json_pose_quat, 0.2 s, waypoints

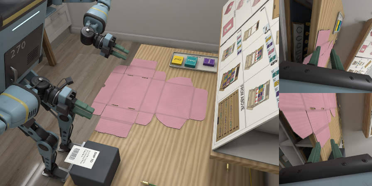R 482 -200 47, 92 -1 -39, 39 0 92, 30. L 489 201 49, 92 -1 -38, 38 0 92, 30. Base. Camera 838 -690 682, -22 69 -69, 96 27 -3
{"right": {"position": [0.482, -0.200, 0.047], "rotation": [0.393, 0.593, 0.588, 0.385], "gripper": 0.030}, "left": {"position": [0.489, 0.201, 0.049], "rotation": [0.396, 0.589, 0.586, 0.390], "gripper": 0.030}, "base": [0.000, 0.000, 0.000]}

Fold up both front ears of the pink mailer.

{"right": {"position": [0.465, -0.197, 0.028], "rotation": [0.456, 0.546, 0.543, 0.446]}, "left": {"position": [0.473, 0.200, 0.028], "rotation": [0.458, 0.543, 0.543, 0.447]}}
